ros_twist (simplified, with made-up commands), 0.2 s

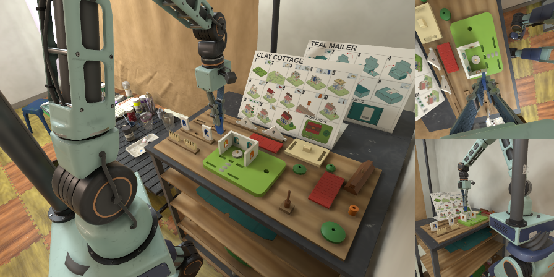R 395 227 185, 1 1 -100, -93 -36 -1, 8. Base. Camera 113 -353 598, 30 74 -61, 89 -45 -11

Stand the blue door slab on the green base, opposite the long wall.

twist: {linear: {x: 0.022, y: -0.162, z: -0.117}, angular: {x: 0.00, y: 0.00, z: 0.00}}
gripper: {position: 0.000}
cmd_vel: {linear: {x: 0.000, y: 0.000}, angular: {z: 0.00}}
